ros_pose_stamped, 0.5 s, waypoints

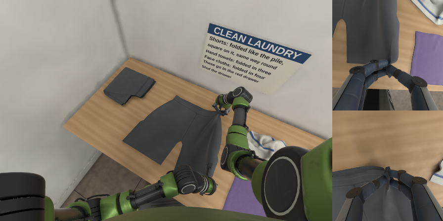R 562 -388 885, -1 -9 -100, -64 -76 8, 2, tips 0 -10 142, 12 10 144, -12 10 144. L 170 -199 956, 21 -28 -94, -53 -84 13, 0, tips 0 6 141, 12 -8 144, -12 -8 144. Base. Head -5 60. Camera 99 -7 1760, 50 -4 -87, -9 -100 0
right_pose: {position: {x: 0.5620, y: -0.3880, z: 0.8850}, orientation: {x: 0.938, y: -0.343, z: 0.012, w: 0.046}}
right_gripper: {position: 0.0022}
right_thumb: {thumb_x: 0.0000, thumb_y: -0.0095, thumb_z: 0.1420}
right_index: {index_x: 0.0115, index_y: 0.0099, index_z: 0.1444}
right_middle: {middle_x: -0.0115, middle_y: 0.0097, middle_z: 0.1442}
left_pose: {position: {x: 0.1700, y: -0.1988, z: 0.9561}, orientation: {x: 0.949, y: -0.263, z: 0.140, w: 0.106}}
left_gripper: {position: 0.0000}
left_thumb: {thumb_x: 0.0000, thumb_y: 0.0055, thumb_z: 0.1410}
left_index: {index_x: 0.0115, index_y: -0.0076, index_z: 0.1438}
left_middle: {middle_x: -0.0115, middle_y: -0.0079, middle_z: 0.1441}
base: {forward: 0.0000, left: 0.0000, turn_left: 0.000}
head: {pan: -0.086, tilt: 1.047}

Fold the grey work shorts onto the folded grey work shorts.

right_pose: {position: {x: 0.5767, y: -0.3674, z: 0.9087}, orientation: {x: 0.937, y: -0.343, z: 0.018, w: 0.062}}
right_gripper: {position: 0.0000}
right_thumb: {thumb_x: 0.0000, thumb_y: 0.0066, thumb_z: 0.1338}
right_index: {index_x: 0.0115, index_y: -0.0038, index_z: 0.1382}
right_middle: {middle_x: -0.0115, middle_y: -0.0034, middle_z: 0.1386}
left_pose: {position: {x: 0.2069, y: -0.1446, z: 0.9948}, orientation: {x: 0.937, y: -0.269, z: 0.177, w: 0.136}}
left_thumb: {thumb_x: 0.0000, thumb_y: -0.0093, thumb_z: 0.1330}
left_index: {index_x: 0.0115, index_y: 0.0053, index_z: 0.1378}
left_middle: {middle_x: -0.0115, middle_y: 0.0047, middle_z: 0.1386}
base: {forward: -0.0001, left: -0.0001, turn_left: 0.000}
head: {pan: -0.084, tilt: 1.047}
